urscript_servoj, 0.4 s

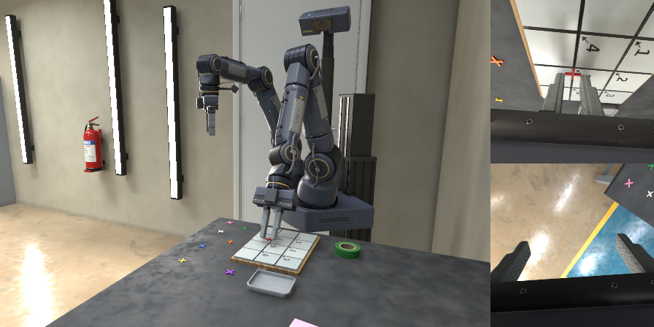R joints -48 42 -6 57 -11 95 44, 437 84 284, 0 0 -100, 0 100 0, 110. L joints -37 22 -83 134 -26 0 41, 318 453 39, 29 40 -87, -81 58 0, 19. Torso joints 433. Camera 524 1231 373, -18 -97 -18, -98 18 0
servoj([-0.8404, 0.7295, -0.1044, 0.9916, -0.1842, 1.6659, 0.7599]) # right
rq_move(0) # right
servoj([-0.6423, 0.3859, -1.4411, 2.3399, -0.4507, -0.0070, 0.7072]) # left
rq_move(211) # left
set_torso([0.433])

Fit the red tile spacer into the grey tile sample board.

servoj([-0.5777, 0.4180, -1.3907, 2.3488, -0.4395, -0.0548, 0.7162]) # left
rq_move(220) # left
